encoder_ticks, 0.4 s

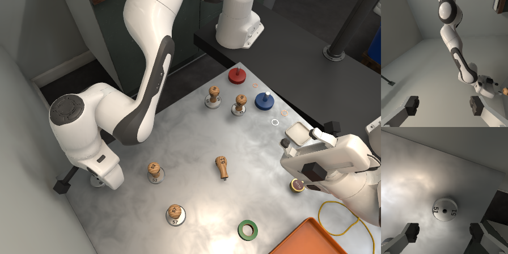R joints 10 55 1 69 0 48 1, 835 -212 56, 15 3 -99, 18 -98 -1, 76. L joints -1 8 3 153 112 109 -73, 470 143 255, 20 -88 43, 15 -41 -90, 76. Camera 823 163 796, -33 -34 -88, -71 70 0
2166,2669,2055,2829,2045,2597,2055,76,2031,2139,2079,3784,3321,3292,1212,76

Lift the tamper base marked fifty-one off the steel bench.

2168,2692,2052,2824,2042,2562,2058,76,2023,2141,2088,3784,3321,3293,1553,76
